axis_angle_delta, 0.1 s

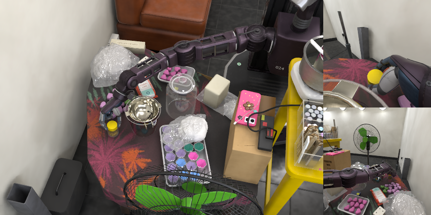R 539 -669 434, 56 24 -79, 42 -91 2, 34, tips 13 14 104, 20 61 105, 5 60 105, -8 33 52, -17 33 47. Camera 1277 -303 1719, -56 -12 -82, -22 98 0

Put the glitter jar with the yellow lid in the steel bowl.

position: 0.0 0.0 0.3; gripper: 1.9; thumb: 0.1 1.0 -0.2; index: 0.0 -0.5 -0.1; middle: 0.0 -0.6 -0.2; ring: 0.0 0.0 0.0; little: 0.1 0.0 0.0
